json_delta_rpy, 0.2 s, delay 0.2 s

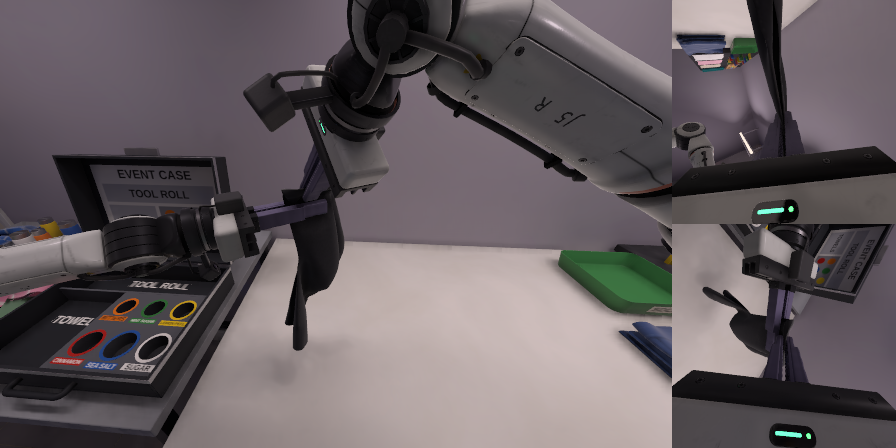R 487 132 1258, 54 46 -71, 54 46 70, 5. L 507 126 1222, 64 -77 0, 77 64 0, 6. Base. Head 12 30. Camera 158 19 1393, 85 18 -50, 21 -98 0

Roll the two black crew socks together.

{"right": {"position": {"x": 0.1, "y": 0.0, "z": 1.9}, "grip": 0.18}, "left": {"grip": 0.00}}
